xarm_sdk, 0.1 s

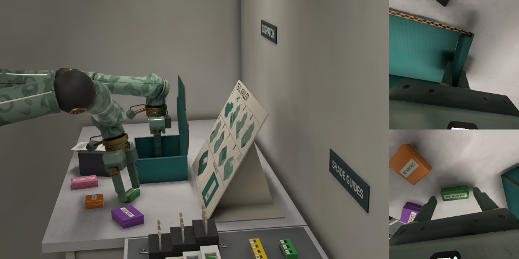R 514 -53 25, 18 -9 -98, 45 89 0, 88. L 643 266 25, 0 0 -100, 10 100 0, 9. Base. Camera 388 -1550 610, 20 94 -27, 98 -21 -3
right.set_servo_cartesian([514.0, -53.1, 25.5, -180.0, 11.8, 153.1])
right.set_gripper_position(677)
left.set_servo_cartesian([642.7, 266.3, 24.8, 179.8, -0.1, 174.5])
left.set_gripper_position(71)
base.move(0.0, 0.0, 0.0)

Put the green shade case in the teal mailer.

right.set_servo_cartesian([514.0, -52.3, 19.9, -180.1, 11.9, 153.0])
left.set_servo_cartesian([642.6, 266.4, 25.0, 179.6, -0.2, 174.5])
left.set_gripper_position(57)
base.move(0.1, 0.2, 0.0)
